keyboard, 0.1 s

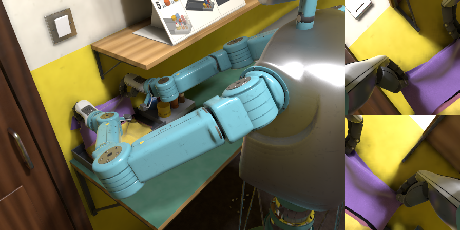R -238 654 1036, -51 76 40, -56 -65 51, 0, tips 17 43 122, 22 56 125, 4 55 124. L -367 655 894, -44 77 47, 56 64 -52, 0, tips 15 -42 122, 20 -55 125, 4 -54 124. Base. Camera 813, -5 60 80, 100 9 0

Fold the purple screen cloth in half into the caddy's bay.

R> f1 k1 L> f1
